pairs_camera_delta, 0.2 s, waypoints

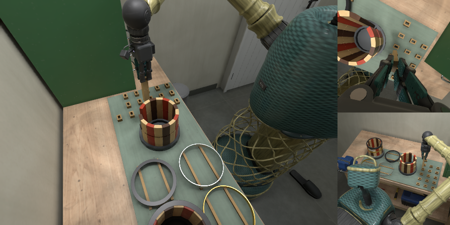R -101 -152 679, -1 65 76, -51 -66 56, 13. Base. Camera 653, 1 -65 -76

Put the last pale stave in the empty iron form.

position x=-20 y=+30 z=-26 rotation rx=-0.1 ry=-14.4 rz=-15.9 grip=-7 | base forward=+0 left=+0 turn_left=+0.0
